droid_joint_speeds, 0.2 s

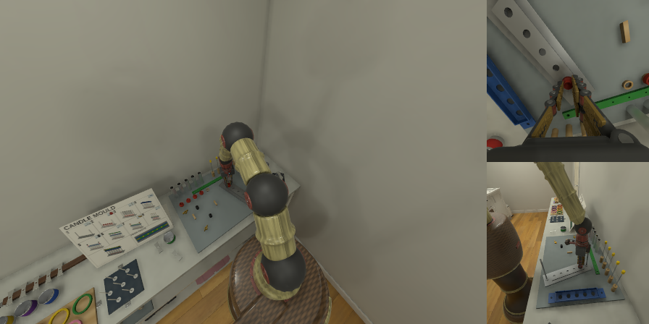R joints 15 41 34 76 0 28 4, 624 -163 60, 1 0 -100, 33 95 0, 19. Torso joints 426. Base. Camera 40 143 1054, 52 -39 -76, -60 -80 0

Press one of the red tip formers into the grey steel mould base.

[0.00, 0.09, 0.01, -0.06, -0.01, -0.04, 0.01, 0.92, -0.001, 0.000, 0.000, 0.00]
